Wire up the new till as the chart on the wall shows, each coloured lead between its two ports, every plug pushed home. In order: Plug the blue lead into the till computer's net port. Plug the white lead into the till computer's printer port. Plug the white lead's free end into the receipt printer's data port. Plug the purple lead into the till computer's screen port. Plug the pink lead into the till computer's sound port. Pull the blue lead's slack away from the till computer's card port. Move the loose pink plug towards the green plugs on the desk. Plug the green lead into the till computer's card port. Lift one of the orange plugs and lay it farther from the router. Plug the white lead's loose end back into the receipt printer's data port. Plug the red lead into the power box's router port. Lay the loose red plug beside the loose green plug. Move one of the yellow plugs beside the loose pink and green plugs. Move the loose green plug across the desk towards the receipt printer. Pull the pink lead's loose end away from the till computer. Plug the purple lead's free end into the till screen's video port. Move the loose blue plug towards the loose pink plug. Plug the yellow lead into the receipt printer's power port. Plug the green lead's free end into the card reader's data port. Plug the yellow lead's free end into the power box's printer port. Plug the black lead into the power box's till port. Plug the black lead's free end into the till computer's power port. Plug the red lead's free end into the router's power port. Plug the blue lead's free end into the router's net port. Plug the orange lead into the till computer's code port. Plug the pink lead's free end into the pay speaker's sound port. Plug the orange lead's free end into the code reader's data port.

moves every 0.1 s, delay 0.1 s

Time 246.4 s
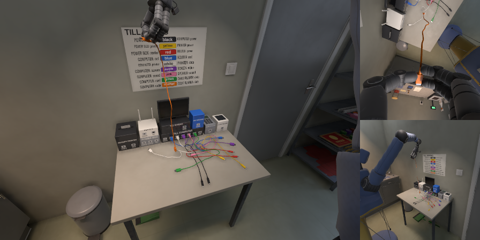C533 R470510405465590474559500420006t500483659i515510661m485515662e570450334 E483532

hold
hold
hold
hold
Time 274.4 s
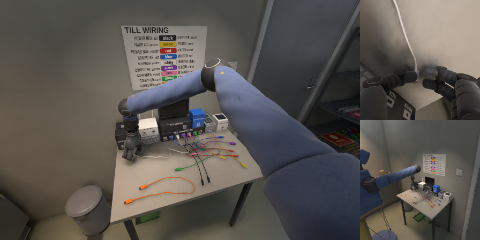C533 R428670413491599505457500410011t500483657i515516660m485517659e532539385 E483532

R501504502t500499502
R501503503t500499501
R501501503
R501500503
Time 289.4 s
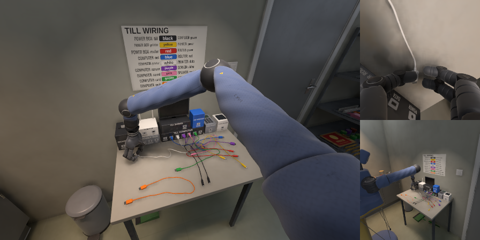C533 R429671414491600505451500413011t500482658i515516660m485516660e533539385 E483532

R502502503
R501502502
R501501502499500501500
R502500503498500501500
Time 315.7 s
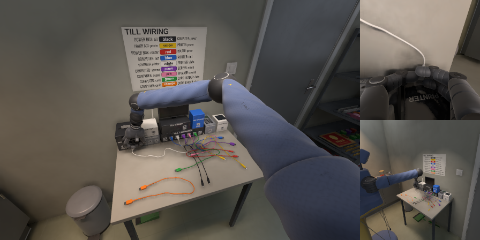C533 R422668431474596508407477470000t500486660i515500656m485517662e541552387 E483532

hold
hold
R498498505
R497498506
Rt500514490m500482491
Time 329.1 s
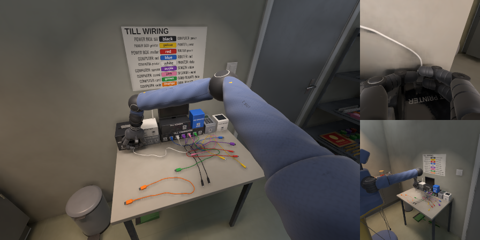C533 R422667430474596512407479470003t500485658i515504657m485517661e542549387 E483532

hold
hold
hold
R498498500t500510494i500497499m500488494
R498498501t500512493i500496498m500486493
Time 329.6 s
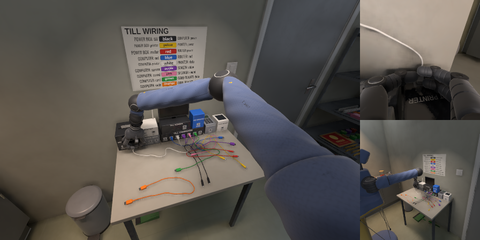C533 R422667430474596512407479470002t500485658i515503656m485517661e542549387 E483532

Rt500513493i500496498m500485492
R498498501m500484491
Ri500497499
Rm500483490
hold
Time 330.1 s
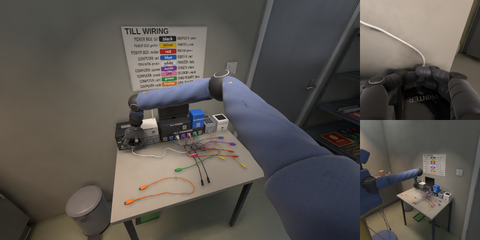C533 R422667430474596512407479470000t500486658i515500656m485518662e541549387 E483532

hold
R498499502
R498499504
hold
hold
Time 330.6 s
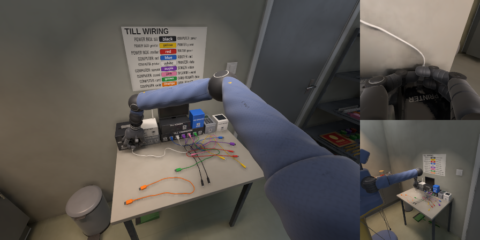C533 R422667431474596512407479470000t500486658i515500656m485518662e541550387 E483532

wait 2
R498498505
R498498506
R498498506t500513492m500484492
hold
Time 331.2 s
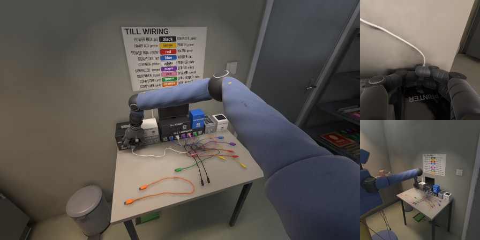C533 R422667432474596512407479469000t500486658i515500656m485518662e541550387 E483532

hold
hold
R499498504t500510494i500499500m500486493
R500498501t500509495i500500501m500487494
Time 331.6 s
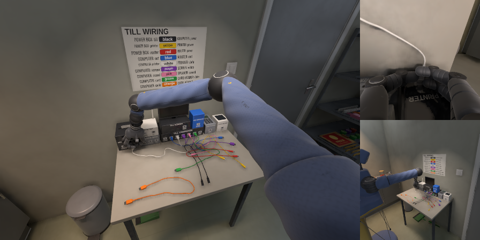C533 R422667432474596512407479469000t500487658i515500656m485518662e541550388 E483532

R501498496t500508496i500501501m500488494
R503498490500500500500t500507496i500501500
R505498486500494498500i500502500e501495500
R507498484501486495500t500504497i500503501m500491495e493490499
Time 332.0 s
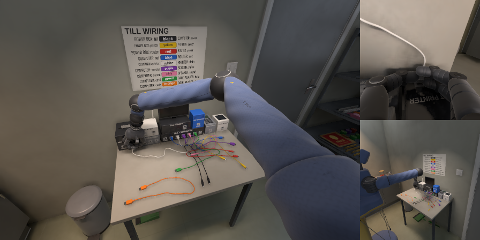C533 R423668428474596511408479466000t500487658i515501657m485518663e543549387 E483532

R507498485503476491500t500503498i500503502m500491496e482483497
R508500485504467488500e473479495
R508498485506462487500t500504498e470473493
R509499486508462488500t500505497m500491495
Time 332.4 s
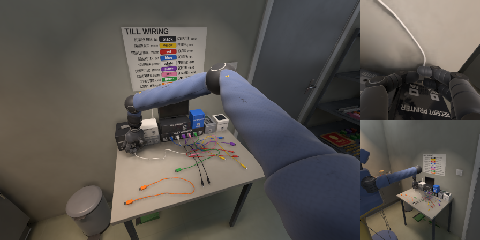C533 R427668422485599508430495429002t500486659i515504658m485518663e535539385 E483532

R508501488508467490500t500506497i500499499m500490495
R507504490507475493500
R504507494505486496500
R501509497502494498500
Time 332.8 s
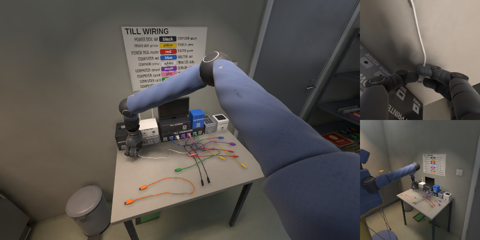C533 R430670419491599514461510408001t500487659i515503658m485518663e530533384 E483532

R499507499
R499504499t500504497m500492496
R499501498t500501499m500497499
Rt500499500i500501500m500501500
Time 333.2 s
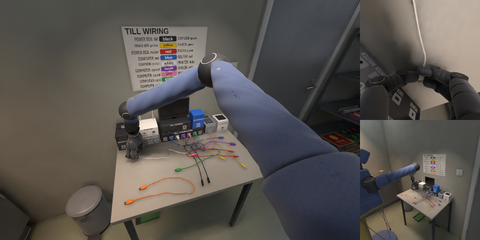C533 R430672418492599514463510408001t500486659i515503657m485517663e529534383 E483532

Rt500498500i500503500m500503500
Rt500496500i500505501m500504500
Rt500492500i500514501m500508499
Rt500492500i500515502m500504498
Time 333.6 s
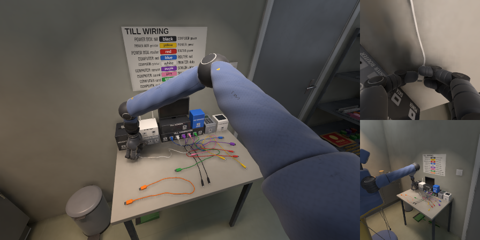C533 R430672418492599514462510408010t500482659i515508658m485521663e529534384 E483532

Rt500495500i500513502m500501498
hold
Rm500498499
Ri500502501
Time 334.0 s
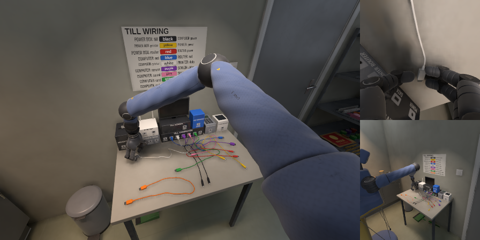C533 R430672418492599514462510408022t500477658i515521659m485523661e529534384 E483532

hold
hold
hold
Ri500501501
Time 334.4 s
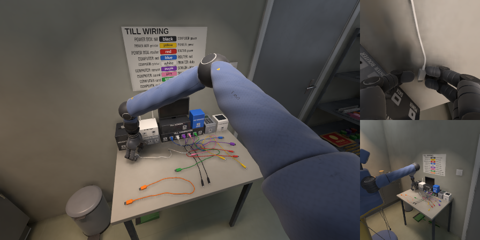C533 R430672418492599514462510408022t500477659i515521660m485522660e529534384 E483532

R500499498501501500500
R501499496502504499500i500502501
R502500494504507498500
R503500492506509498500
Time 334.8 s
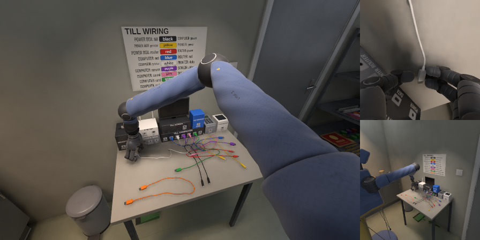C533 R430672417494598517458513410023t500477659i515522660m485522660e528534383 E483532

R503500492507509498500i500499500
R502499493505507498500e489499498
R501499495503504498500e489499498
hold
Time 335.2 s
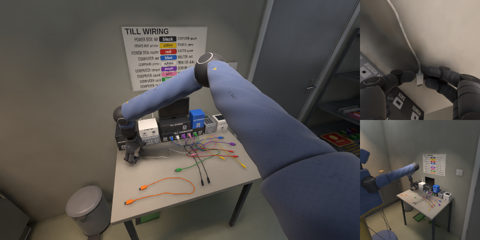C533 R432673415498597525449520416022t500477659i515522660m485522660e525533383 E483532

hold
hold
hold
hold
R499499499502499499500i500499500
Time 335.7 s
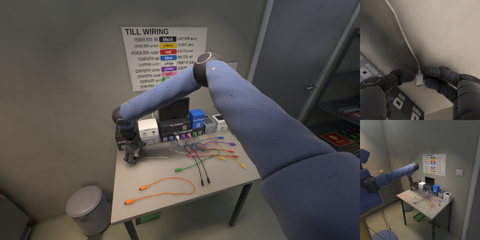C533 R432673415499597525449521416022t500477659i515522660m485522660e525533383 E483532

R498499500504498498500t500502499i500498499m500498499
R498500500505498497500t500501500i500499500m500499500
R499500500505497497500t500502499i500498499m500498499
R499500500505497497500t500503499i500497499m500497499
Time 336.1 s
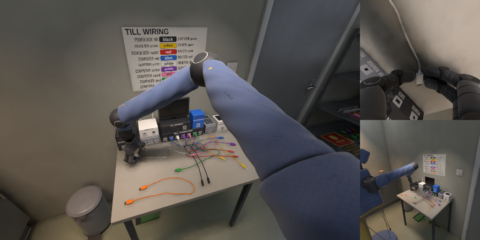C533 R431674416501595531453527416020t500478658i515520660m485521660e521532382 E483532

R499499500505498497500t500502500i500498500m500497500
R499500500504499498500t500500501i500499500m500499500
Rt500502500i500498500m500499500
Rt500504498i500497499m500497499
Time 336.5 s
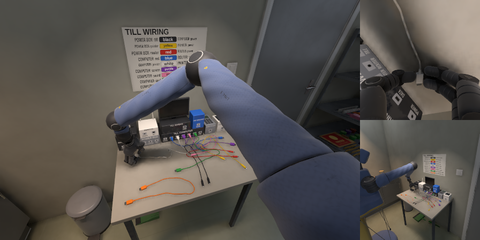C533 R431673416503594534455532416014t500482658i515518659m485518659e518532381 E483532

Rt500502499i500498500m500498500
Rt500503499i500497500m500497499
Ri500497500
hold
Rt500502500i500497500m500498500
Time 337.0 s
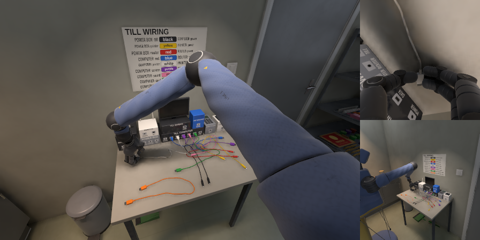C533 R431673416503594535455532417009t500484657i515514658m485515658e518532381 E483532

Rm500498500
Rt500503499m500498500
Ri500498500m500498500
Rt500504499m500498500
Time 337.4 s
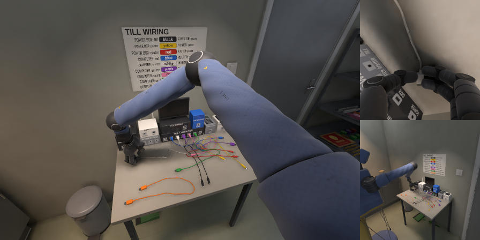C533 R431673416503594535455533417006t500484657i515512658m485514658e518532381 E483532

hold
Ri500498500
R499499499m500499501
Rt500504498
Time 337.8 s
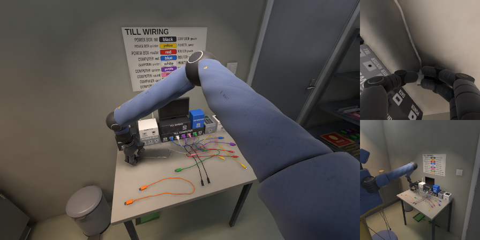C533 R431673416503594535455533417005t500485658i515512659m485512658e518531381 E483532

Ri500497499m500499500
hold
R500499499
hold
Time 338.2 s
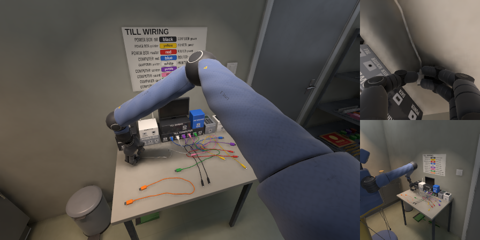C533 R431673416503594535455533417004t500485658i515512659m485511658e518531381 E483532

R499499499
Rt500504498i500496499m500499501
hold
R500499499
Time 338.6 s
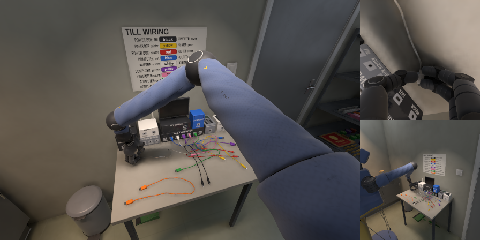C533 R431673416503594535455533417004t500485658i515512659m485511658e518531381 E483532

R500499499t500505498i500496498
hold
hold
Rt500503499i500497499
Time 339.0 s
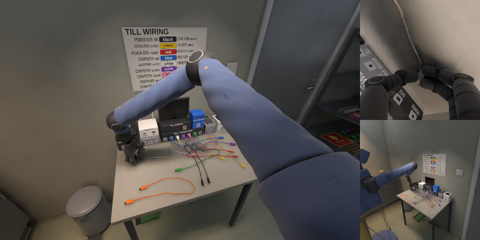C533 R432673416503594535455533417003t500486658i515512660m485510659e518531381 E483532

Rt500500499i500499500
Rt500498500i500501500m500502500
Rt500497500i500503500m500503500
Rt500496500i500505500m500505500
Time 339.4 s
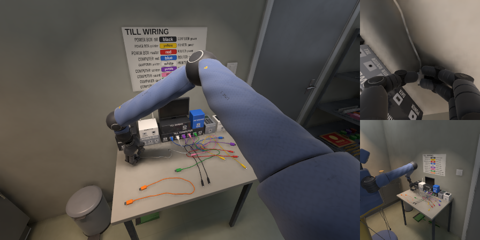C533 R432673416503594535455533417006t500484658i515513660m485512659e518531381 E483532

Rt500496500i500506500m500506500
Rt500497500i500506501m500505501
Ri500506501m500504501
Ri500505501
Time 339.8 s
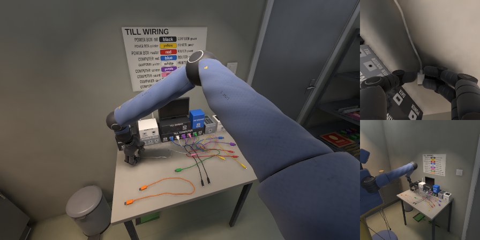C533 R432673416503594535455533417015t500480658i515518660m485517659e518531381 E483532

Rm500502501
R499500499500500500500
R499502499499500501500m500502502
R499503498498499501500
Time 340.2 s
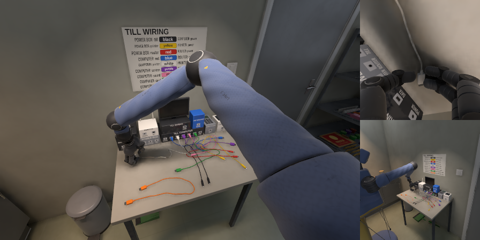C533 R431673416502594534455532416017t500480658i515520659m485519660e519532381 E483532

R499503498497499501500
R500502498498500501500
Ri500503502m500499499
R500501498
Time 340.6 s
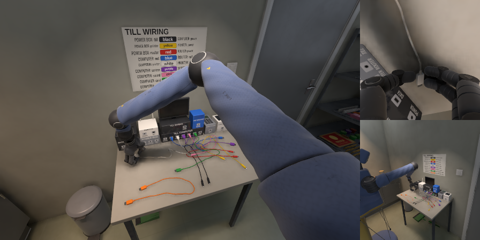C533 R431674416501595531455528415017t500480658i515518659m485520661e521532382 E483532

Rt500503500i500500502m500496499
Rt500505500i500497501m500495500
Ri500497501m500495500
Rt500504500i500496500m500495500
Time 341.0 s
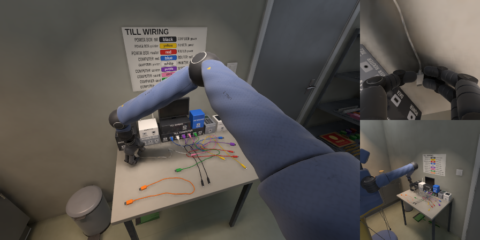C533 R431674416501595531455528415011t500483659i515517660m485516661e521532382 E483532

Rt500498500i500495500m500500499
Rm500500499
Ri500496500
Ri500496501
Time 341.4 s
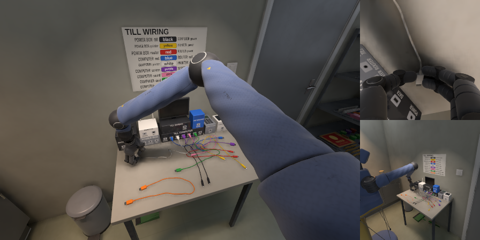C533 R431674416501595531455528415010t500481659i515512659m485516660e521533382 E483532

Ri500496501
Ri500496500
Ri500495500
Rt500503499i500499499m500499499
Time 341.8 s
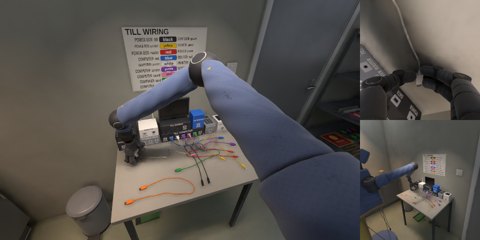C533 R431674416501595531455528415009t500481659i515508660m485516660e521533382 E483532

Rt500504498i500499498m500497499
Rt500506497i500498497m500496498
Ri500497498
hold
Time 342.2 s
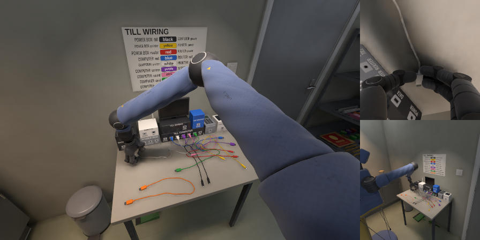C533 R431674416501595531455528415008t500482658i515509660m485515660e521532382 E483532

Rt500506498
hold
hold
R500497499t500507496i500495497m500495498
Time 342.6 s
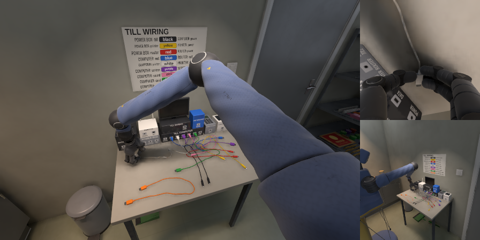C533 R431674416501595531455528415008t500482659i515509660m485515660e521533382 E483532

R500493499500501500500t500512494i500491495m500491496
R499485498499504502500t500513493i500490494m500490495
R498478496496509504500t500511494i500491495m500491496
R496477494492519509500t500511494
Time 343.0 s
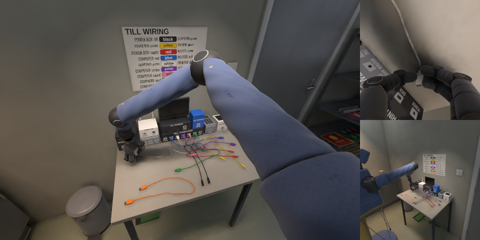C533 R431669415500596529449525417007t500483659i515510661m485515660e524530382 E483532

R495480493489528514500t500512493i500490494m500490495e531511508
R496487494489534519500t500513493i500489494m500489495e542518510
R495492495490536521500t500515491i500487493m500488494
R495500499493532519500m500487494
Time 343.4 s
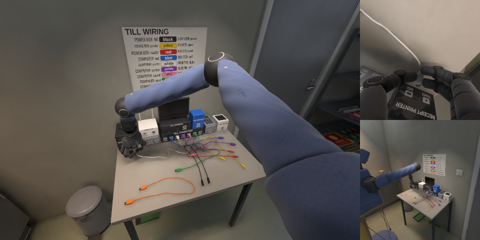C533 R429663413485597518415497448007t500483659i515509661m485515660e540536385 E483532

R494505505496524515500
R493511511498514509500t500516490i500486492m500487493
R493512515500506504500
R494510512t500515492i500487493m500488494
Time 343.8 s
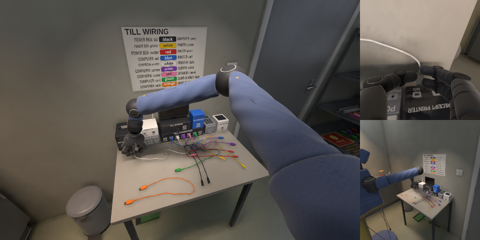C533 R426667417476595519406482470007t500483659i515509661m485515661e546546387 E483532

R497505506t500513493i500489494m500489495
R499501502500500501500t500512493m500490495
hold
hold
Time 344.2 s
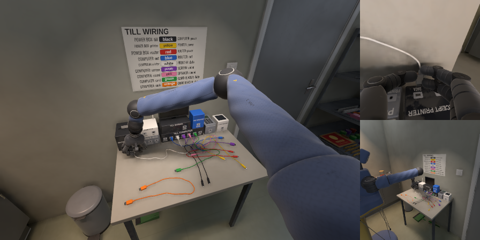C533 R425669419475595519406482470007t500483660i515509662m485515661e546547387 E483532

hold
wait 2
R499499501500500499500
R497498505500501498500
R495497509499501497500e483499499
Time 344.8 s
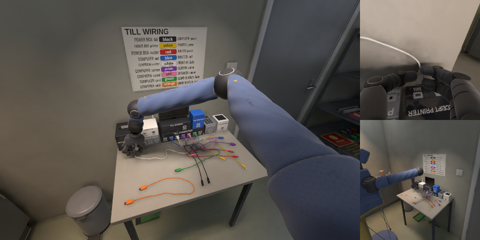C533 R425669420476595519406482470007t500483660i515509662m485515661e544547387 E483532

R494497512498502496500e480496498
R494497513498502497500
R494498511499501497500
R496498510
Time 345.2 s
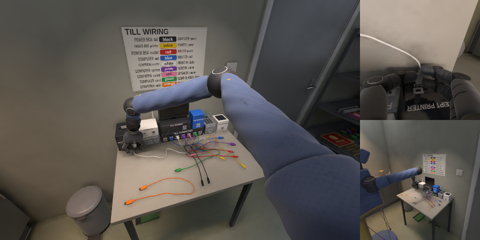C533 R423668425480597517405486472007t500483660i515509662m485515661e538546386 E483532

R496498508
R498499505
R499499502
Rt500514492i500488493m500488494
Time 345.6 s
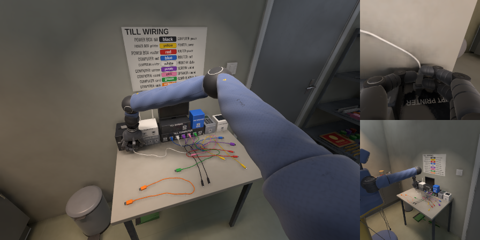C533 R422668428482597517405487472007t500483660i515509662m485515661e535546386 E483532

Rt500515491i500487492m500487494
Rt500517490i500486491m500486493
hold
R499499501
R498499504
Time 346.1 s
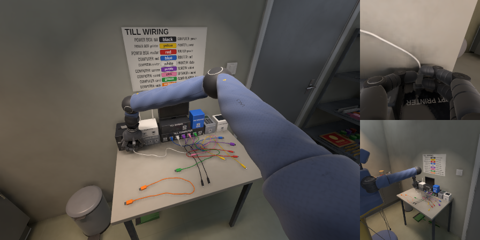C533 R422668428482597517405487472006t500483660i515509662m485515661e535546386 E483532

R497498507
R496498509
R496498510
R497498509500501500500
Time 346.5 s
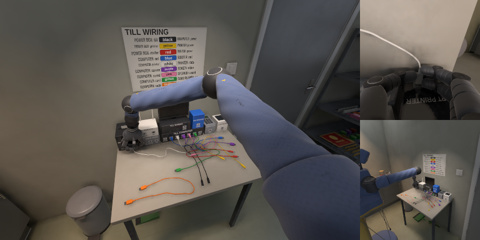C533 R422668430482597516405487472007t500483660i515509662m485515660e534547387 E483532

hold
hold
R499499501i500486491
R499499498t500512492i500492493m500491495
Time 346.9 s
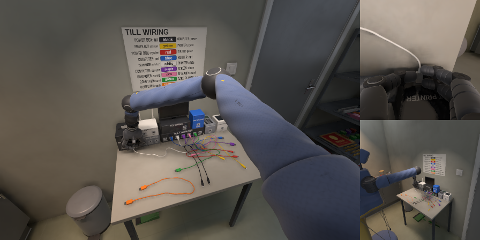C533 R421668431482597516405487473007t500483660i515509662m485515661e534547386 E483532

R499499498500500500500t500502497i500503497m500500498
Rt500495499i500511498m500506499
R500497497t500493500i500513499m500507500
R500493495t500493501m500508501
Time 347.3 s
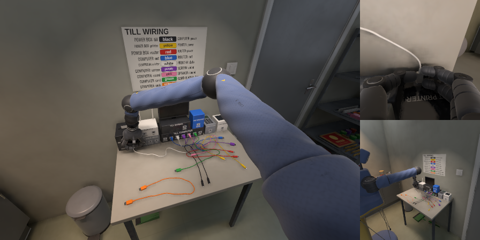C533 R422668430482597516405487473013t500481658i515515659m485517659e535546386 E483532

R502489491t500497500i500504501
R504485487t500501499m500501500
R510482482500502500500i500499500m500498500e512488500
R518479480500505499500t500503500i500497500m500496500
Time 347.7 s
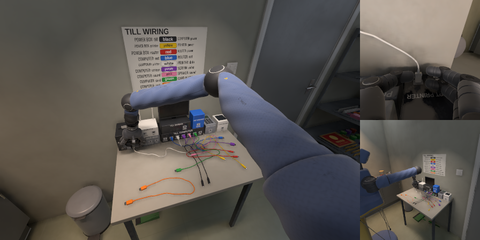C533 R423663426482597517405487473023t500477658i515522660m485523660e539542386 E483532

R530480483500509499500t500504499i500498499m500498499
R541484487500513499500t500502500i500498500m500498500
R551489492500517498500t500502499i500497499m500497499e539494500
R556492496499519498500t500500501i500499500m500499500e537495499
